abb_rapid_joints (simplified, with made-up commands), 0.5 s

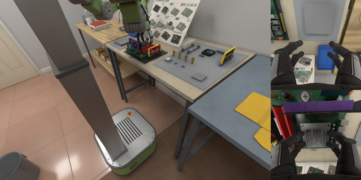R joints -46 15 15 73 133 130 91, 404 139 853, 0 -1 -100, 3 100 -1, 63, tips 18 -40 147, 18 39 147, -18 39 146, -18 -40 147. L joints 27 0 38 79 106 164 -14, 456 392 943, 0 0 -100, 3 100 0, 72, tips 18 44 147, 18 -44 147, -18 -44 147, -18 44 147. Torso joints 774. Base. Camera -133 -555 1193, 37 65 -66, 80 -58 -13
T_ROB_R: MoveAbsJ [-46.2,15.4,15.0,72.8,132.9,130.0,91.1], v10, fine, tool0;
T_ROB_R: g_MoveTo 63.1;
T_ROB_R: Set_thumb [18.5,-39.7,146.6];
T_ROB_R: Set_index [18.4,39.4,146.6];
T_ROB_R: Set_middle [-18.4,39.5,146.4];
T_ROB_R: Set_ring [-18.4,-39.6,146.6];
T_ROB_L: MoveAbsJ [27.4,0.5,38.3,79.4,105.6,164.3,-13.7], v10, fine, tool0;
T_ROB_L: g_MoveTo 71.7;
T_ROB_L: Set_thumb [18.4,43.9,146.6];
T_ROB_L: Set_index [18.4,-43.7,146.6];
T_ROB_L: Set_middle [-18.4,-43.7,146.6];
T_ROB_L: Set_ring [-18.4,44.0,146.6];
Set_torso [773.8];
Set_base [0.0,0.0,0.0];

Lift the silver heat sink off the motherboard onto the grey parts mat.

T_ROB_R: MoveAbsJ [-46.1,15.1,14.8,73.1,133.5,129.1,91.5], v10, fine, tool0;
T_ROB_R: g_MoveTo 53.9;
T_ROB_R: Set_thumb [18.5,-34.7,146.6];
T_ROB_R: Set_index [18.4,34.4,146.6];
T_ROB_R: Set_middle [-18.4,34.5,146.4];
T_ROB_R: Set_ring [-18.4,-34.6,146.6];
T_ROB_L: Set_thumb [18.4,44.2,146.6];
T_ROB_L: Set_index [18.4,-43.5,146.6];
T_ROB_L: Set_middle [-18.4,-43.5,146.6];
T_ROB_L: Set_ring [-18.4,44.2,146.1];
Set_base [-0.1,-0.1,0.0];
